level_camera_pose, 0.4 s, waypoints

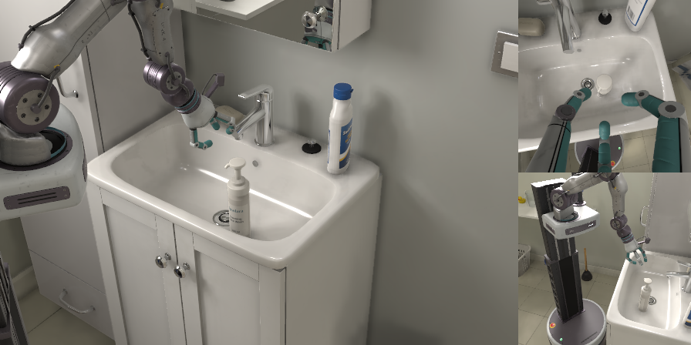R -108 841 1381, 41 83 38, 31 26 -91, 45, tips 0 -28 130, 26 15 115, -26 15 115. Camera 1920, -1 57 82, 100 2 0
R473710595541583538531526409045t500500500i500500500m500500500

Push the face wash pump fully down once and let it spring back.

R473710595541583538531526409119t500459493i534519508m466520509
